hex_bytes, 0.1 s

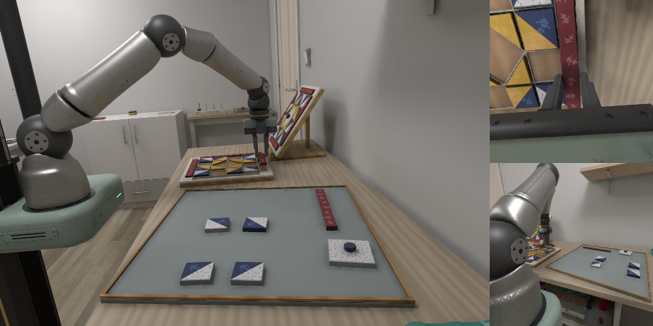R 39 270 1076, 0 100 0, 100 0 4, 23. Base. Camera 337, -2 27 96, 100 7 0

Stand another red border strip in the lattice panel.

7EF7FD817800800800D1B800800800
